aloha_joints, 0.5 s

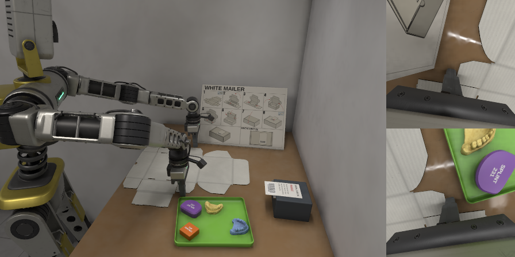R joints 91 24 -121 85 89 -59 83, 485 -126 13, 7 -2 -100, -35 -94 0, 0. L joints 70 15 -69 30 68 -76 -8, 619 231 13, 7 -2 -100, -35 -94 0, 0. Torso joints 468. Base. Camera 336 -946 641, 21 89 -41, 97 -23 -1
[1.215, 0.264, -1.208, 0.521, 1.181, -1.333, -0.133, 0.00, 1.589, 0.414, -2.118, 1.486, 1.557, -1.024, 1.448, 0.00, 0.468, 0.000, 0.000, 0.000]

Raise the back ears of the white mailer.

[1.208, 0.276, -1.210, 0.581, 1.174, -1.347, -0.105, 0.00, 1.594, 0.401, -2.113, 1.498, 1.553, -1.034, 1.490, 0.00, 0.468, 0.000, 0.000, 0.000]
